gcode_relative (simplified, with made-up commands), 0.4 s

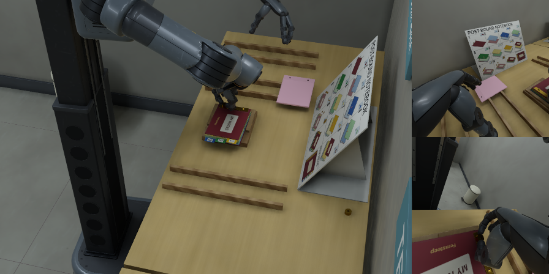R 327 57 44, 1 -1 -100, -60 80 -1, 3, tips 15 32 107, 25 59 108, 6 44 65, -13 41 58. L 435 298 158, -17 -45 -88, -96 27 5, 96, tips 17 12 122, 29 -105 124, 6 -107 125, -18 -107 121. Base. Camera 551 -1443 1288, -14 73 -67, 98 17 -2

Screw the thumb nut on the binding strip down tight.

T1 G91 G1 X-0.1 Y-0.1 Z0.3 A0.2 B0.1 C-27.6 S0.0
T1 M100 (thumb) 0.7 -0.9 0.9
T1 M100 (index) 0.0 0.7 1.0
T1 M100 (middle) 0.0 1.0 -0.9
T1 M100 (ring) -0.1 1.0 -0.8
